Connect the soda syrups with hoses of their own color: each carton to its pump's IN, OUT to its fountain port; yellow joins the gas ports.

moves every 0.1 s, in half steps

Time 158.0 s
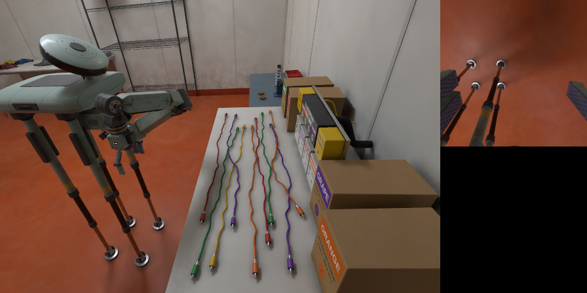C534 R402629423500600500482500402120e445599496

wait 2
R498502500500500502500
R494504503500498504500
R493506505501498508500e501500510
R489508505501496512500e500498516
R487510506502496514500e500500518
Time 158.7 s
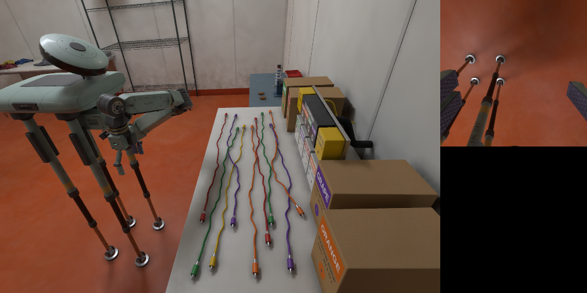C534 R401630424495600500483499401120e445599498

R481512508502494518500e500504518
R477512509502492522500e501504524
R475510509503490526500e501504526
R471508509503488528500e501504530
R467508510502486534500e500504536
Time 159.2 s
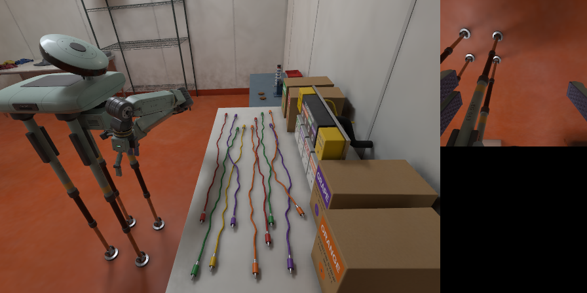C534 R395633426475597501491499400120e445600504

R465504508502484536500e501506540
R464498506503480540500e499506542
R464494502503476542500e497508545
R466486498501472546500e495510549
R469478491501468548500e492506551
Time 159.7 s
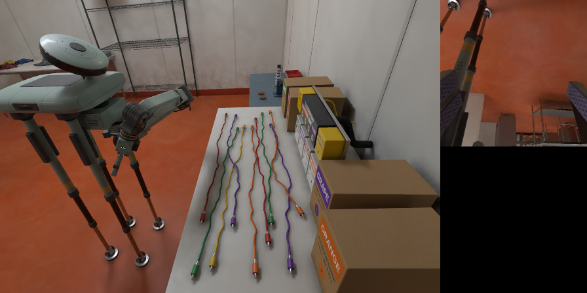C534 R385632427443582495511501401120e444601515

R476470485502464550500e490506553
R484464480504458554500e488508558
R497458472503452558500e485510560
R514452464503448560500e481510565
R533448458505444560500e479512563
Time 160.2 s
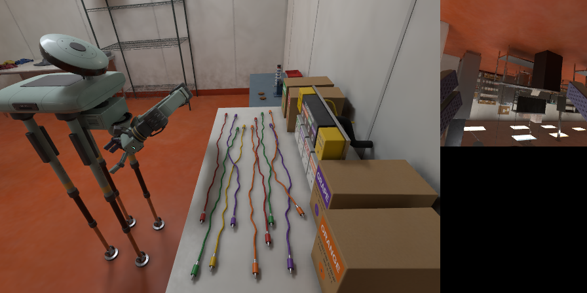C534 R383622421418548469543517411120e440603529

R555448455505438564500e475514567
R578452457505434564500e470512570
R602458460507430566500e465510568
R623466466509428565500e463510565
R636478478509430565500e461508561
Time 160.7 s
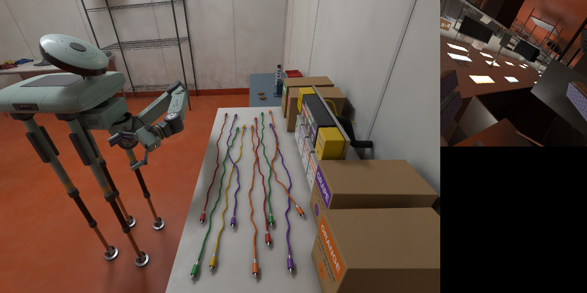C534 R404611410434508425566555448120e433605546

R644490492509430565500e458508559
R641500504511434563500e459506551
R626506512511442559500e463504542
R604506514508452553500e467498532
R580502513506460550500e472494523
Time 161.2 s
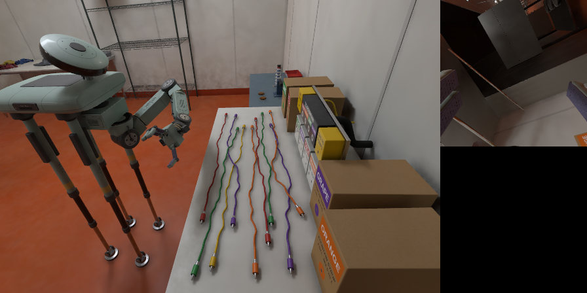C534 R438610411484493402543590487120e423605558

R553494508505468542500e479492514
R530486501502476538500e485490508
R509480493502484532500e490486501
R495476489501488530500e492484497
R482474484501492528500e495482493
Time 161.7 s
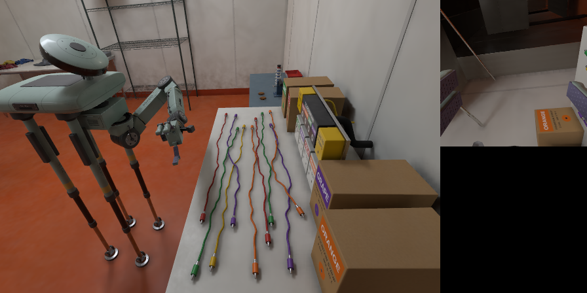C534 R445607411506495400512599495120e419601559

R474478481501496528500e497482490
R469482479503498528500e497478488
R464488482505500530500e493478489
R460494482508500531500e493478489
R462502486512500535500
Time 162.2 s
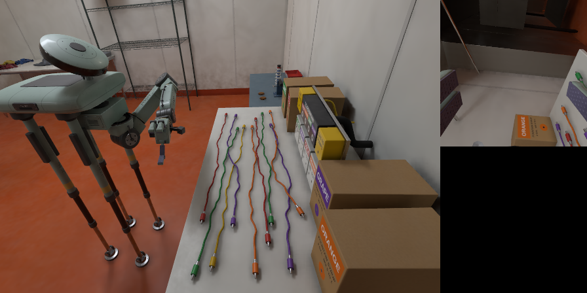C534 R437603406508500400487599499120e417596556

R467514494519500546500
R489530513530496565500e487492506
R518544538536490583500e484504518
R547550563538480586500e481510524
R566552583540470584500e477512529
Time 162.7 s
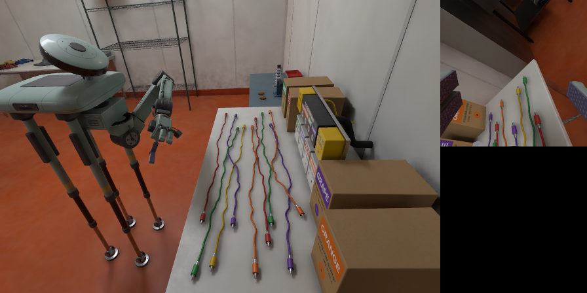C534 R437611412506530405433572519120e413594558

R576552600539460580500e475514529
R579554614539454576500e473514529
R574552622536448570500e473512527
R567548631536444568500e473512525
R560546640536438566500e472512523
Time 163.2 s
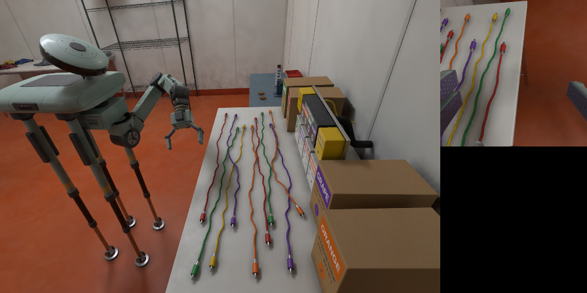C534 R456624441509564423401509496120e406598566

R551544647535434564500e472512523
R541538650535432560500e474510521
R530534658535430558500e474510519
R518532661535426556500e472512519
R509526666534424554500e472512519
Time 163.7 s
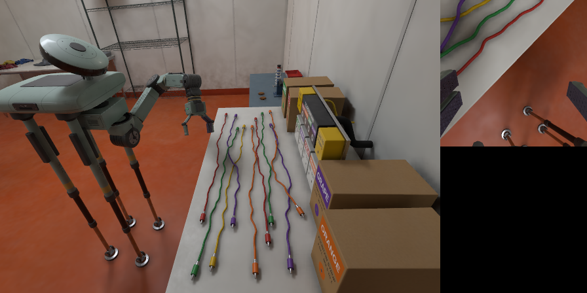C534 R464634480506587450429469437120e399602573

R499520669534424550500e472514519
R492514676533426547500e468514520
R485506689535428542500e462510518
R482496709534436532500e454512521
R482488717526456515500e444514522
